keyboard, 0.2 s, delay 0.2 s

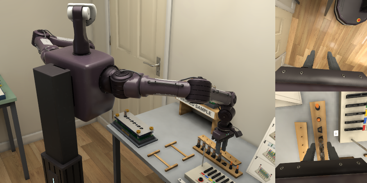R 422 862 1166, 0 100 0, -82 -1 -57, 34. L -306 778 1731, 0 100 0, -62 0 -78, 36. Base. Camera 1741, 0 42 91, 100 -1 0

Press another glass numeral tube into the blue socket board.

R> f14
